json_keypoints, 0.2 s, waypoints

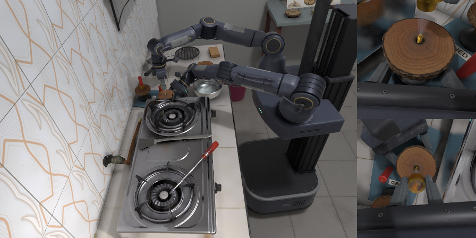R 644 -158 141, 0 0 -100, -10 100 0, 29. L 633 -163 28, 76 39 -52, 45 -89 0, 73. Base. Camera 569 955 932, 1 -73 -69, -99 8 -11
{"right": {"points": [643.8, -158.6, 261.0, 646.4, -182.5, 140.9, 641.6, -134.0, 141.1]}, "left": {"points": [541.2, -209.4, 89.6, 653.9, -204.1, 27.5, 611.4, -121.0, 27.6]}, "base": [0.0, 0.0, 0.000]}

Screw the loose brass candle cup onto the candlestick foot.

{"right": {"points": [643.8, -158.5, 261.1, 645.0, -168.2, 141.1, 643.0, -148.3, 141.2]}, "left": {"points": [541.8, -209.4, 89.5, 652.2, -199.8, 27.4, 614.3, -125.4, 27.6]}, "base": [-0.1, -0.1, 0.000]}
